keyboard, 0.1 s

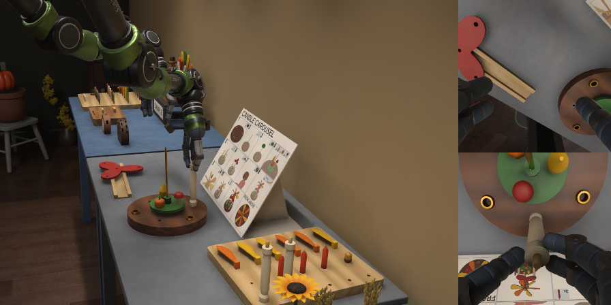R -85 520 1431, 0 100 0, -37 0 93, 16, tips 0 -16 144, 12 16 146, -12 16 146. L -221 436 1674, -6 99 -12, 79 -3 -61, 75, tips 0 47 145, 12 -46 147, -12 -45 147. Base. Camera 685, 1 32 95, 100 -3 0

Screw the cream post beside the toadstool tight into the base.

R> q7 z2
